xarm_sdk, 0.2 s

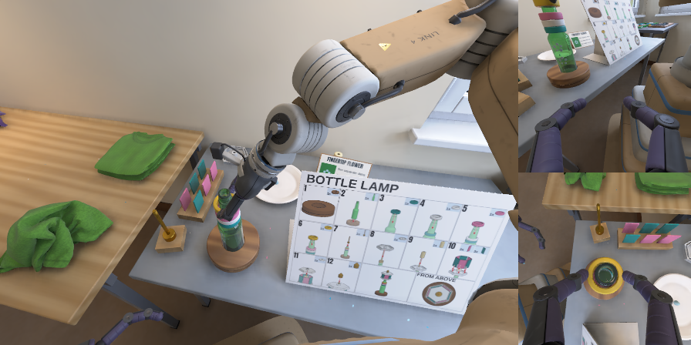R 381 -53 220, 28 45 -85, 85 -53 0, 48, tips 0 -32 146, 0 33 146. L 219 137 77, 16 -93 -34, -99 -17 0, 55, tips 0 36 146, 0 -36 147. Base. Head -20 45. Camera 106 -27 578, 66 -24 -71, -34 -94 0
right.set_servo_cartesian([381.4, -52.8, 219.7, -179.9, -31.7, 57.9])
right.set_gripper_position(326)
right.move_thumb(0.0, -31.7, 146.1)
right.move_index(0.0, 33.3, 146.4)
left.set_servo_cartesian([219.3, 136.6, 77.1, -179.4, -69.9, -81.0])
left.set_gripper_position(373)
left.move_thumb(0.0, 36.4, 146.0)
left.move_index(0.0, -35.5, 146.6)
base.move(0.0, 0.0, 0.0)
head.move(-19.9, 44.9)

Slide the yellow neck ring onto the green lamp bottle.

right.set_servo_cartesian([381.2, -52.4, 208.5, -180.0, -31.8, 58.0])
right.set_gripper_position(226)
right.move_thumb(0.0, -17.3, 142.9)
right.move_index(0.0, 12.3, 141.5)
left.set_servo_cartesian([219.2, 136.8, 77.0, -179.5, -69.9, -80.9])
left.set_gripper_position(372)
left.move_thumb(0.0, 36.2, 146.0)
left.move_index(0.0, -35.9, 146.7)
base.move(0.2, 0.2, 0.0)
head.move(-19.8, 44.9)
